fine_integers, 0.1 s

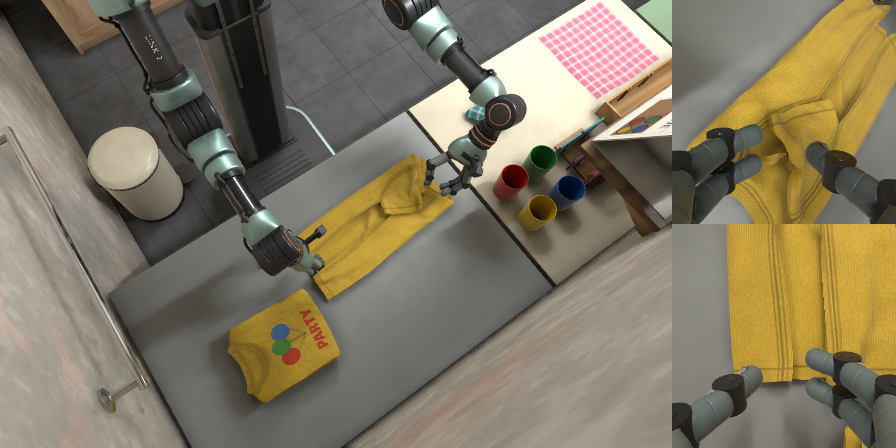R 516 -173 86, -12 30 -95, 99 9 -10, 30, tips 0 -24 146, 12 23 147, -12 23 147. L 551 178 98, 3 -59 -80, -65 -62 44, 30, tips 0 24 145, 12 -23 146, -12 -23 146. Base. Camera 813 -303 1197, -27 19 -94, 56 83 1
51562,-17326,8586,-19308,-20818,-2028,3008,0,-2397,14567,1151,2331,14703,-1152,2311,14664,55108,17787,9809,23841,-8655,3223,2991,0,2398,14516,1151,-2285,14645,-1152,-2323,14605,0,0,0

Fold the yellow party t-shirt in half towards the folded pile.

51475,-17302,8947,-19349,-20885,-2195,3014,0,-2367,14568,1152,2343,14698,-1152,2324,14659,55026,17829,10215,23836,-8838,3226,2990,0,2461,14512,1152,-2345,14643,-1151,-2335,14599,-1,2,0
